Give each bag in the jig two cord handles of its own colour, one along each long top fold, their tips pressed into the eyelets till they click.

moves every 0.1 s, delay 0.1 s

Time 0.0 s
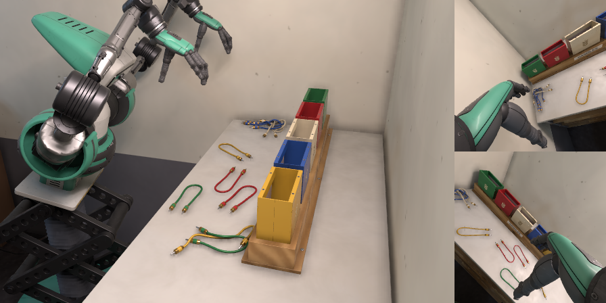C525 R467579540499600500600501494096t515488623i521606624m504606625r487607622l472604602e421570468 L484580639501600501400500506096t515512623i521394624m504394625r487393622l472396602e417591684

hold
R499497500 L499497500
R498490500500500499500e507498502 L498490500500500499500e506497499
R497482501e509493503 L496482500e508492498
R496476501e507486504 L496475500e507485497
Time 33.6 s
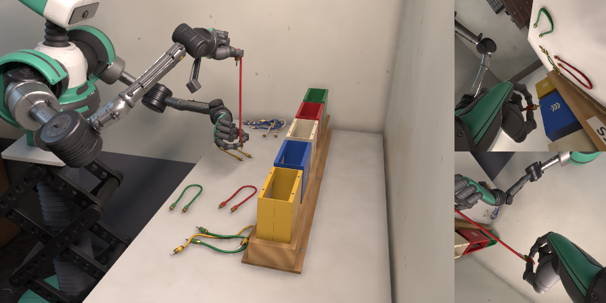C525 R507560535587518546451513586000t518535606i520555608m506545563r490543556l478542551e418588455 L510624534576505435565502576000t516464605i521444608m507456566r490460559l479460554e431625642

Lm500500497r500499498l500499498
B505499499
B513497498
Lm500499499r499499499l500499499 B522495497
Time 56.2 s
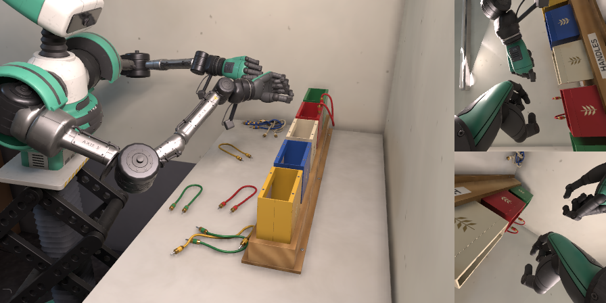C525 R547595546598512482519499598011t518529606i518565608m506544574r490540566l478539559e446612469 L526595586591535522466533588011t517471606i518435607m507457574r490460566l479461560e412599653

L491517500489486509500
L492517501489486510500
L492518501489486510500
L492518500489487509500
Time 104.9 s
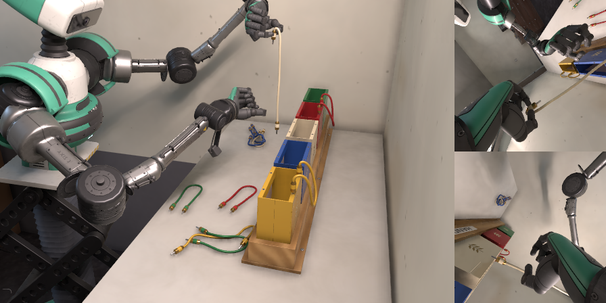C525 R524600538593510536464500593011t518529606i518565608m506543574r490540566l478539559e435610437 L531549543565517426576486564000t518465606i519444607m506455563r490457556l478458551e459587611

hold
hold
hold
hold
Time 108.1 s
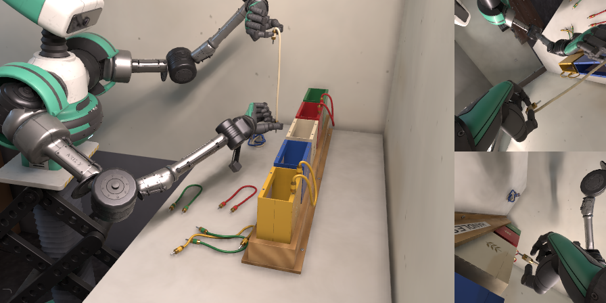C525 R537612542593506536464501593011t518529606i518565608m506543574r490540566l478539559e438618449 L531549543565517426576486564000t518465606i519444607m506455563r490457556l478458551e459587611

hold
R500500500
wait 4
Rt500505500i500495500
R499500500
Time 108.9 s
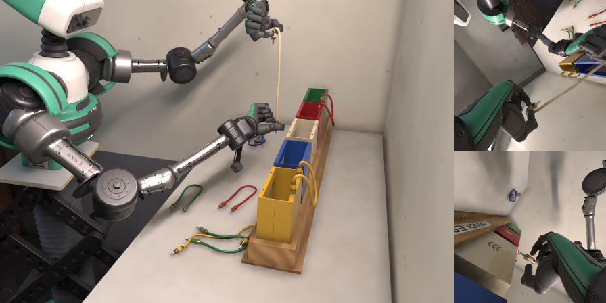C525 R537612542593506536464501593010t518529606i518565608m506543574r490540566l478539559e438618450 L531549543565517426576486564000t518465606i519444607m506455563r490457556l478458551e459587611

Ri501495500
Ri501495500
Rt500501500i501495500
Rt500502500i500495500
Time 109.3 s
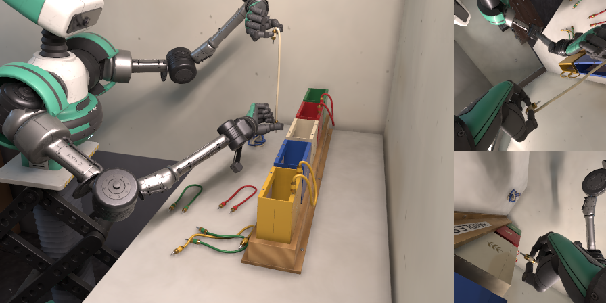C525 R537612542593506536464501593003t518534606i519559608m507543574r490540566l478539559e438618450 L531549543565517426576486564000t518465606i519444607m506455563r490457556l478458551e459587611

Rt500502498i500497497m500500499r500500499
Rt501508495i501493494m500500497r500500497l501500498
Rt502512493i503489492
Rm500500497r500500497l501500497
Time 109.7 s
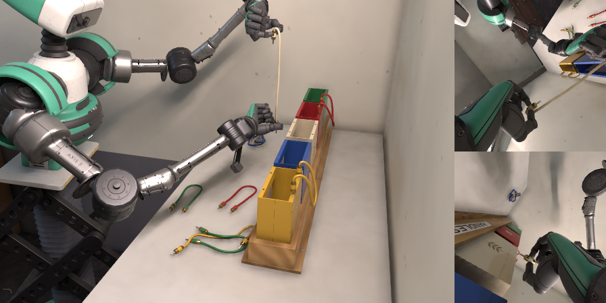C525 R537612542593506536464501593000t517535605i519557607m507544572r490540564l479539558e438618450 L531549543565517426576486564000t518465606i519444607m506455563r490457556l478458551e459587611

Rt502512495i501488494m500500497r500500497
Rm500500497l501500498
Ri497488494m500500497r500500497l500500498
Rm500500497l500500498
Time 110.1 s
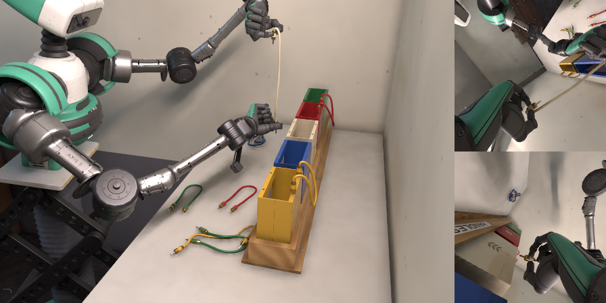C525 R537612542593506536464501593000t517536605i519556607m507544569r490540561l479539555e438618450 L531549543565517426576486564000t518465606i519444607m506455563r490457556l478458551e459587611

hold
Rt502512494i502487492m500500497r500501497l500501498
hold
hold
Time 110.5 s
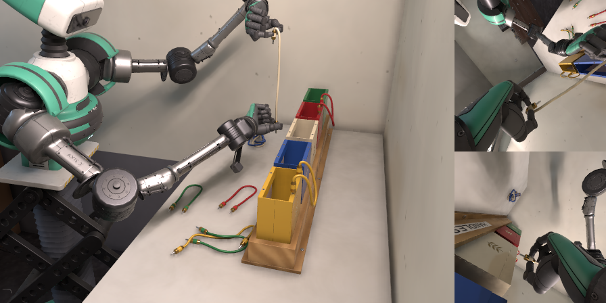C525 R537612542593506536464501593000t518536605i519556608m507544565r490540558l479540553e438618450 L531549543565517426576486564000t518465606i519444607m506455563r490457556l478458551e459587611

Rm500501498r499501499l500501499
hold
hold
Rr500502499l500501499
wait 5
R502495499500503499500 L508500505499497500500
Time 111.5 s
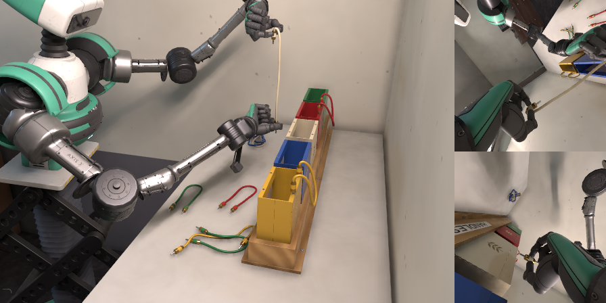C525 R537612542593506536464501593000t518536605i519556608m507545563r490543556l478542551e438618450 L531549543565517426576486564000t518465606i519444607m506455563r490457556l478458551e459587611

R506489498501506499500 L517501509499494499500
R511485496501510500500 L528504513498490499500
R516483494501513500500 L536507513496487498500
R520483493502514499500 L540512511496486498500e500502499
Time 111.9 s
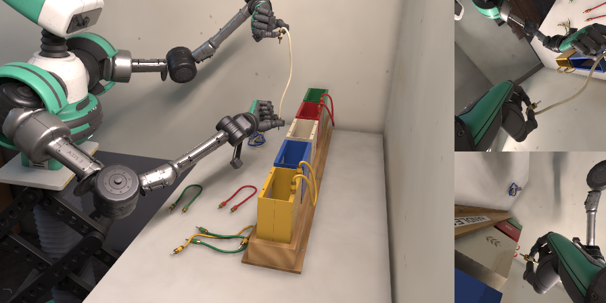C525 R541608540596505526474501597000t518536605i519556608m507545563r490543556l478542551e441612448 L540550547573515433569487572000t518465606i519444607m506455563r490457556l478458551e459587611

R523487493502514499500 L540516508496485498500e501503498
R525492491501515499500 L539519505496485498500
R526493490501515499500 L538522501496484498500
R527497489502516499500 L536526498496484498500
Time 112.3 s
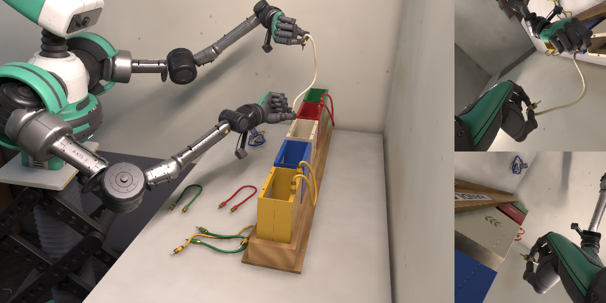C525 R552603536600504504496499600000t518536605i519556608m507545563r490543556l478542551e441619460 L559558551587509451550491586000t518465606i519444607m506455563r490457556l478458551e459589608

R527499490502515499500 L533528495496485498500
R523503492501513499500 L526526494497487498500
R517505494500510500500 L519523494498489498500
R510505496500507500500 L511517495498493499500
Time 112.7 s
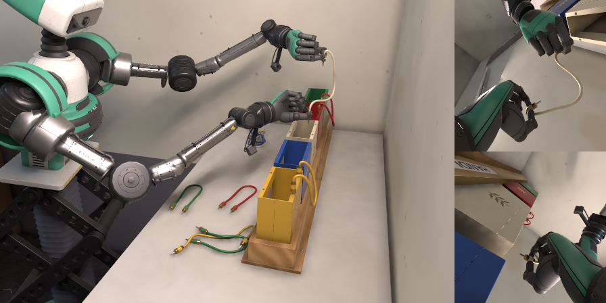C525 R561603532599503488512497599000t518536605i519556608m507545563r490543556l478542551e441622474 L570567550594505466534493594000t518465606i519444607m506455563r490457556l478458551e460595604

R506504497501505500500 L505511496498496499500
hold
R500501500500501500500 L500501500500499500500
hold
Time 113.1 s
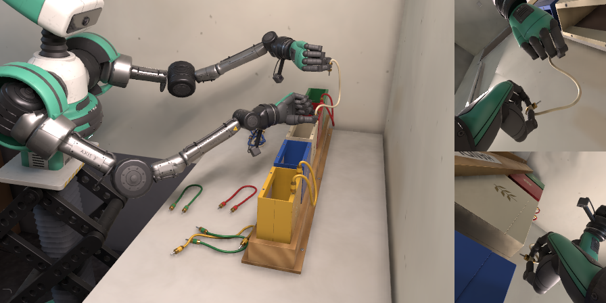C525 R563605531598503482518496598000t518536605i519556608m507545563r490543556l478542551e440622477 L573571549596503471529495596000t518465606i519444607m506455563r490457556l478458551e459597603

hold
Rt503512495
R500500500
hold
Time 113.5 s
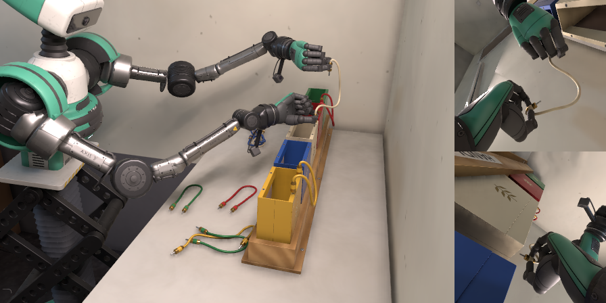C525 R563605531598503482518496598000t518535605i519556608m507545563r490543556l478542551e440622477 L573572549596504471529495596000t518465606i519444607m506455563r490457556l478458551e459597603

hold
hold
hold
hold
R499498500
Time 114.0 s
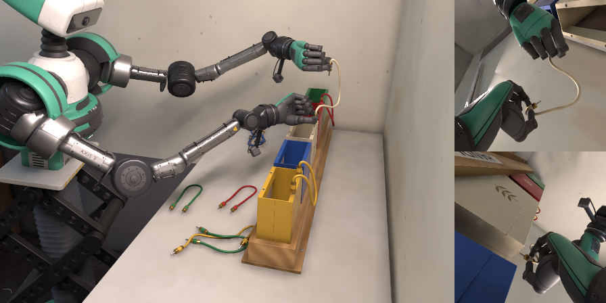C525 R563605531598503482518496598000t518535606i519556608m507545563r490543556l478542551e440622477 L573572549596504471529495596000t518465606i519444607m506455563r490457556l478458551e459597603

hold
hold
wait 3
R500501500
R500503499
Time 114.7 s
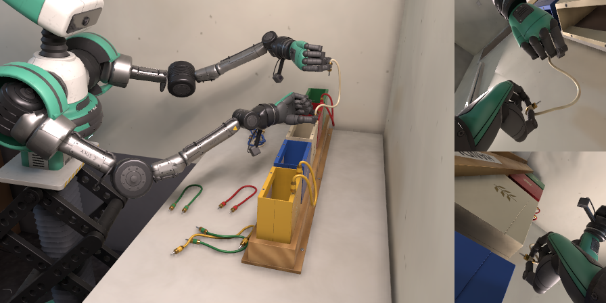C525 R563605531598503482518496598000t518535606i519556608m507545563r490543556l478542551e440622477 L573572549596504471529495596000t518465606i519444607m506455563r490457556l478458551e459597603

R499505499
R499505499
R499505500
R499505500
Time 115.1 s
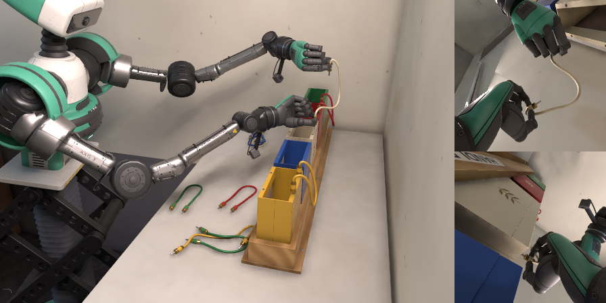C525 R563607531598503482518496598000t518535606i519556608m507545563r490543556l478542551e440623477 L573572549596504471529495596000t518465606i519444607m506455563r490457556l478458551e459597603

R499505500
R499505499
R499506499
R499505500
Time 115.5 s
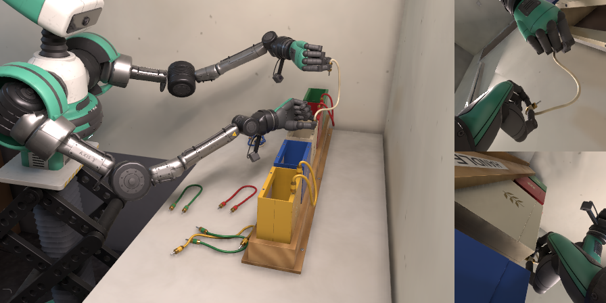C525 R562609531598503482518496598000t518535606i519556608m507545563r490543556l478542551e439624477 L573572549596504471529495596000t518465606i519444607m506455563r490457556l478458551e459597603

R499503500
R500502500
R501503499
R501503499
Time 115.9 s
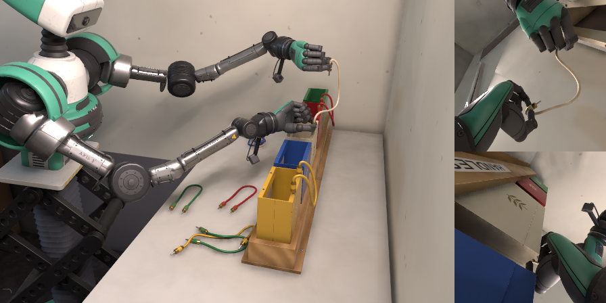C525 R562611531598503482518496598000t518535606i519556608m507545563r490543556l478542551e439625477 L573571549596504471529495596000t518465606i519444607m506455563r490457556l478458551e459597603

R500503499
R500504499i503487491
R500505500
R501506500
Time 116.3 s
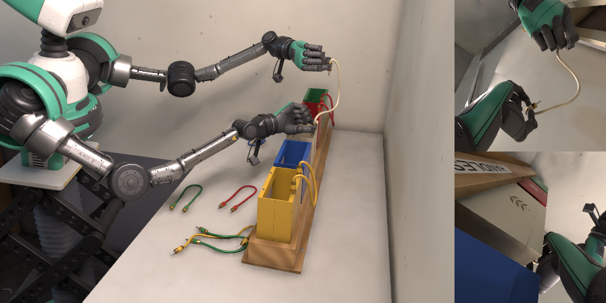C525 R562612531598503482518496598000t518535606i519556608m507545563r490543556l478542551e439625477 L572571549596504471529495596000t518465606i519444607m506455563r490457556l478458551e459597603

R501506500
R500505500
R500505500
hold
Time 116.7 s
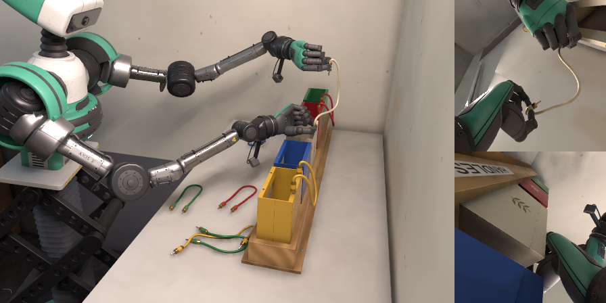C525 R562613531598503482518496598000t518535606i519556608m507545563r490543556l478542551e438625477 L572571549596504471529495596000t518465606i519444607m506455563r490457556l478458551e459597603

hold
hold
R501504499
Rt502507497i502492495
Rt500501499i500498499
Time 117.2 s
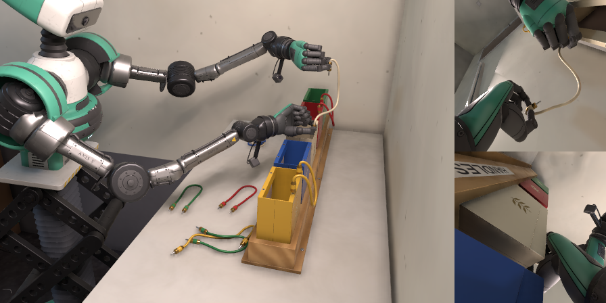C525 R562613531598503482518496598000t518535606i519556608m507545563r490543556l478542551e439625477 L572571549596504471529495596000t518465606i519444607m506455563r490457556l478458551e459597603

R496503500t500499500i500501500
R486500501t500499500i500501500
R474493499t501497500i500501499 L500504500
R463483494t501497501i500502499 L496512501
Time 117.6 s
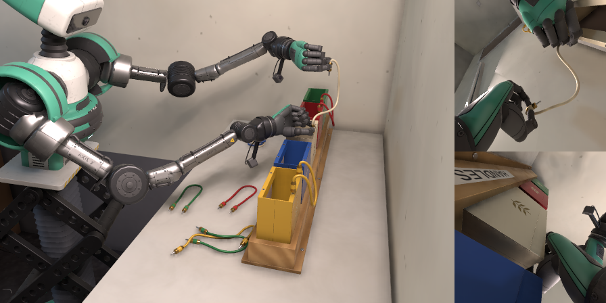C525 R559613531598503482518497598002t517534606i518558608m507545563r490543556l478542551e435629476 L573572549596504471529495596000t518465606i519444607m506455563r490457556l478458551e459597603

R461477488t500494501i499507500m500499505r500500503l500500502e482516479 L493523502
R470477484t500497500m500499506r500499504l501498505e491505470 L491536503
R482481484m500500506r500496505l501496505e499496468 L490545503
R491486487m500500506r500498505l501498505e502493475 L491550503
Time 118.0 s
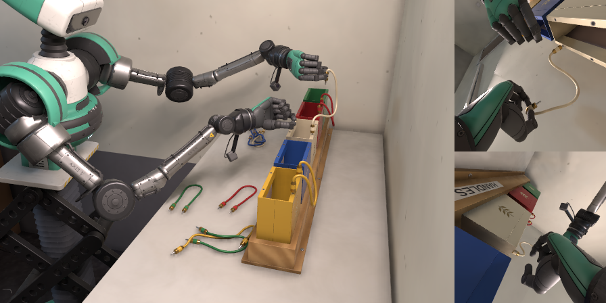C525 R545605526598503482518497598010t518529606i518564608m507544568r490542559l478541554e430633465 L570583549596504471529495596000t518465606i519444607m506455563r490457556l478458551e455607607

R495491492m500500505r500501504l500500503e502495485 L493546503
Rr500501503l500500503e501497493 L494537502499500500500
Rm500500502r500500502 L496527501
L498518500
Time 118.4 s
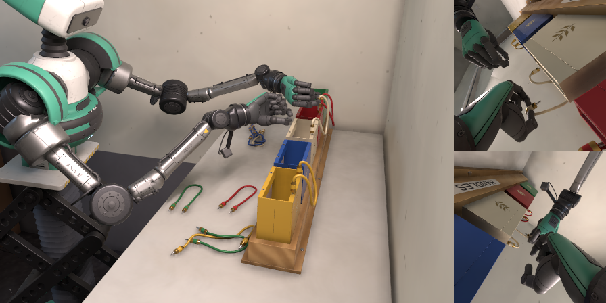C525 R543601523598503482518497598010t518529606i518565608m507544573r490541564l478539559e431631461 L567601551596503472529496596000t518465606i519444607m506455563r490457556l478458551e450616607

Rr500499501 L499511500500500501500
Rr500499501 L500505500
hold
hold
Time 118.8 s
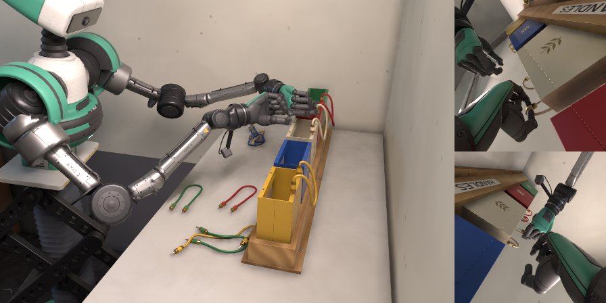C525 R544601523598503482518497598010t518529606i518565608m507543574r490540566l478539559e431631461 L567605551596504472529496596000t518465606i519444607m506455563r490457556l478458551e449617607

hold
hold
hold
hold
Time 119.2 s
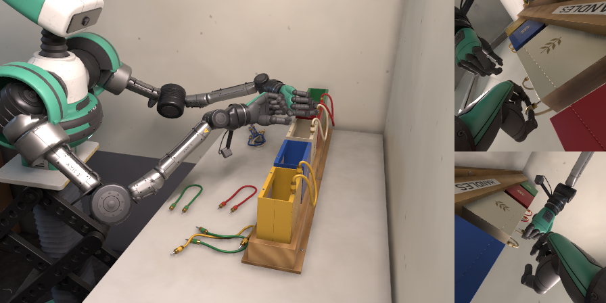C525 R544601523598503482518497598010t518529606i518565608m507543574r490540566l478539559e431631461 L567605551596504471529496596000t518465606i519444607m506455563r490457556l478458551e449617607

hold
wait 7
L500500500
L500502500
L500505500
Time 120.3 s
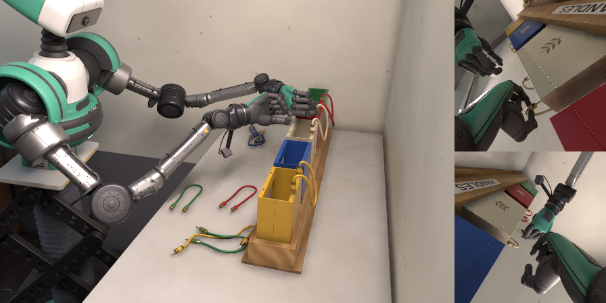C525 R544601523598503482518497598010t518529606i518565608m507543574r490540566l478539559e431631461 L567605551596504472529496596000t518465606i519444607m506455563r490457556l478458551e449617607

L500506500
L500506500
L500505500
L500505500
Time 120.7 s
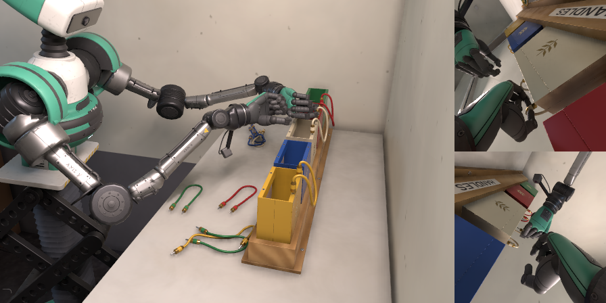C525 R544601523598503482518497598010t518529606i518565608m507543574r490540566l478539559e431631461 L567608551596504471529496596000t518465606i519444607m506455563r490457556l478458551e449618606

L500504500e499500503
L500503500
L500502500
L500503500
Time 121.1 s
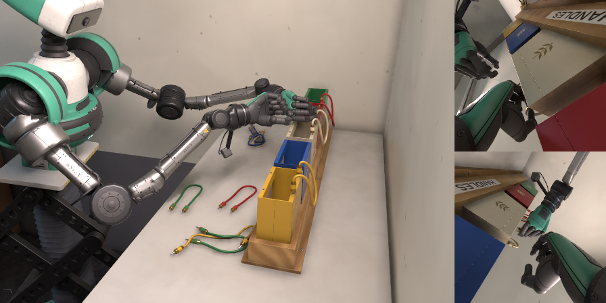C525 R543601523598503482518497598010t518529606i518565608m507543574r490540566l478539559e431631461 L567609551596504472529496596000t518464606i519444607m506455563r490457556l478458551e449618607

L501504500
L501504500
L500504500
R500500500 L500505501
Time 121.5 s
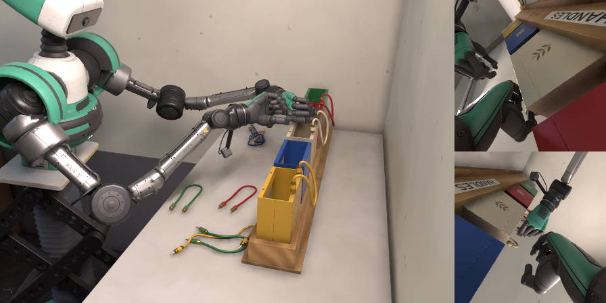C525 R543601523598503482518497598010t518529606i518565608m507543574r490540566l478539559e431631461 L567610550596504471529496596000t517464606i519444607m506455563r490457556l478458551e449618606

L500506501
L500505500
L500505500
hold
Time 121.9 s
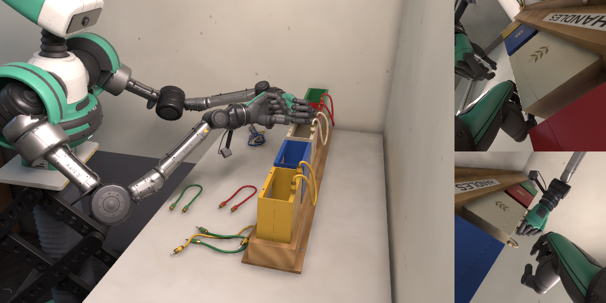C525 R543601523598503482518497598010t518529606i518565608m507543574r490540566l478539559e431631461 L567611550596504471529496596000t517464606i519444607m506455563r490457556l478458551e449619606

hold
R496503495502501504500 L501503501t502490495i503512492
R490506490503503507500 L499502501t501496498i501505497
R484509484504504511500 L490501502500499500500t500501500i500500501
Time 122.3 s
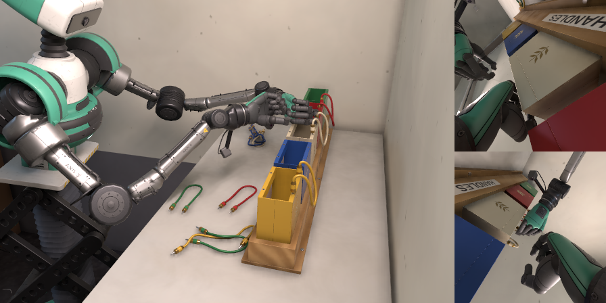C525 R542602521598506481519496598010t518529606i518565608m507543574r490540566l478539559e430632460 L567612551596504471529496596000t517464606i519444607m506455563r490457556l478458551e448619606

R480511480506505515500 L478498503500498501500t500501500i500499500
R477512479507506516500 L463492501500497502500t500501500i500498500
R477513479506506516500 L452486495499496502500t500503500i499496499m500500501r500501501l500500501
R477513478506506517500 L448484486499495503500t500505500i499493500m500501505r500502504l501502503
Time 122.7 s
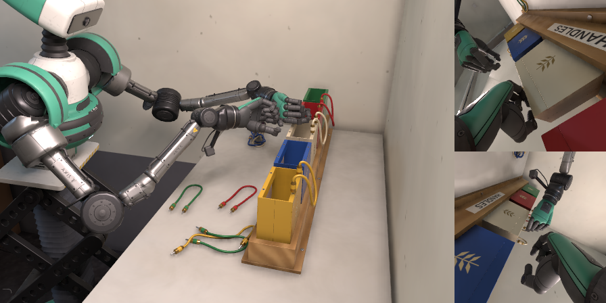C525 R534608513593528476527493596010t518529606i518565608m507543574r490540566l478539559e425635457 L556610551597506475525496597003t517466606i519442608m506455563r490457556l478458551e439624618

R478513478506506517500 L451483480499495503500i499494500m500500506r500503505l501503504
R479514477507506517500 L460485479498496503500t501502500m500500506r500501506l500501503
R479514478507506516500 L471488482498497502500t501501500m500500506l500500502
R479515478506506516500 L481492487499498502500m500501505r500500502l500500502
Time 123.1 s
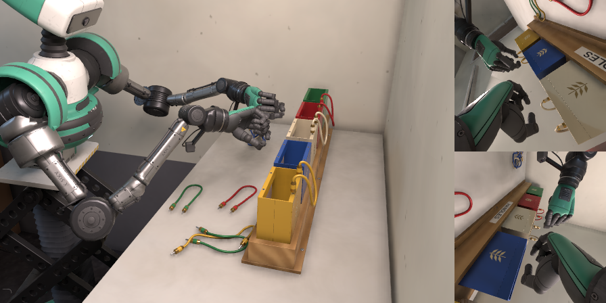C525 R524615504581551473537491593010t518529606i518565608m507543574r490540566l478539559e421637454 L538604544598509482518499598011t517471606i518435608m506455570r490460562l478460555e433624625

R479515478506505517500 L488494491r500500502
R479515478506505517500 L494497496500499500500r500500502l500500502
R480515478506506517500 Lm500500501r500500502
R480516478506506517500e493503498 Lr500500502l500500502
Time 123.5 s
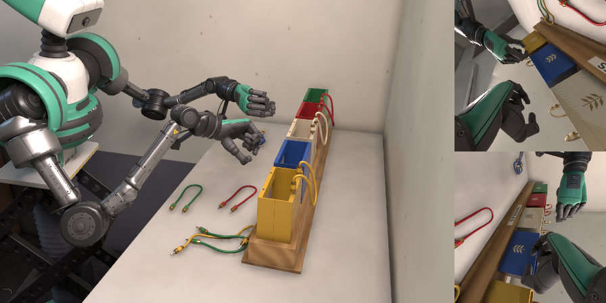C525 R514622494565571473545493589010t518529606i518565608m507543574r490540566l478539559e418638450 L534602541598510484516500599011t518471606i517435608m506456573r490459564l478460557e432626623

R480516479506506517500
R480516479506506516500 Ll501500501
R480517478506506516500
R481518478507505517500 Ll501501501
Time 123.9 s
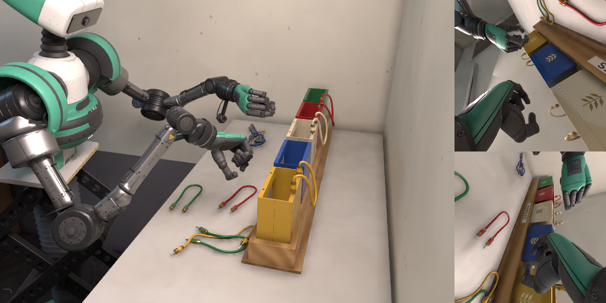C525 R505629485544586475554497584010t518529606i518565608m507543574r490540566l478539559e414639449 L534602541598510484516500599011t518471606i517435608m506456574r490460566l478460559e432626623

R481519478506505517500
R482519479506506517500
R482520480506506517500
R483522480506505517500
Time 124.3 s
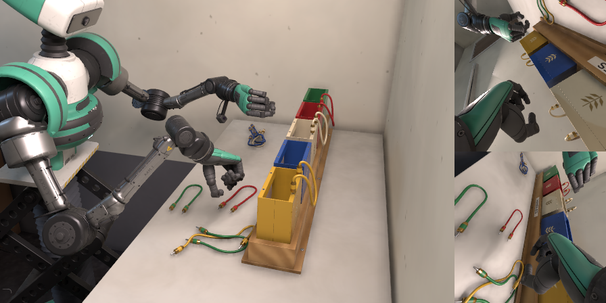C525 R496638477520596481560503580010t518529606i518565608m507543574r490540566l478539559e411640447 L534602541598510484516500599011t518471606i517435608m506456574r490460566l479461560e432626623

R484523481506505516500
R488522485505505513500
R492518490504504510500
R496513495503502508500
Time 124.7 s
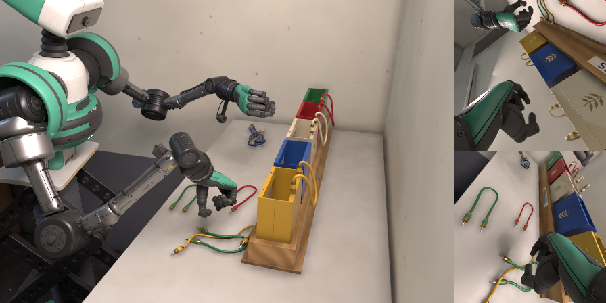C525 R490647470499599489564510576010t518529606i518565608m507543574r490540566l478539559e408641445 L534602541598510484516500599011t518471606i517435608m506456574r490460566l479461560e432626623

R498509498502501505500
R500505500500501502500
hold
hold
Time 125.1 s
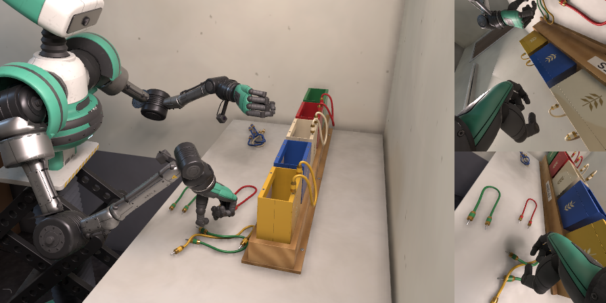C525 R489651469492599491565512575010t518529606i518565608m507543574r490540566l478539559e408641446 L534602541598510484516500599011t518471606i517435608m506456574r490460566l479461560e432626623

hold
hold
R495505503503500498500
R491511507506499496500
R490516509507499495500e475513510
